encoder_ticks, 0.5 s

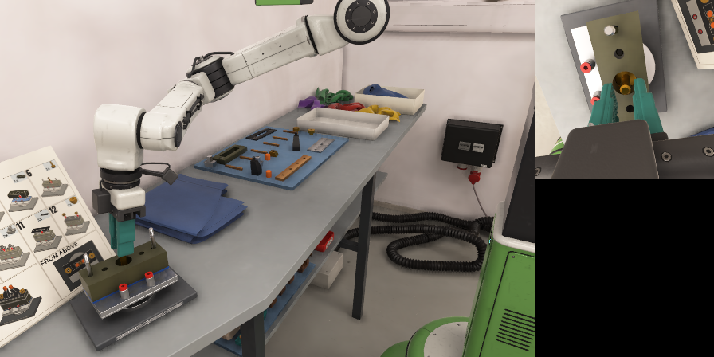R joints -18 69 -95 99 61 -81 48, 593 515 980, 6 17 -98, 95 -32 0, 21. Torso joints 551. Base. Camera 36 898 1397, 47 -77 -42, -86 -51 -3
1846,2834,962,3176,2740,1121,2590,21,551,0,0,2048

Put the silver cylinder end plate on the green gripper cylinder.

1963,2878,978,3342,2794,1056,2602,61,551,0,0,2048
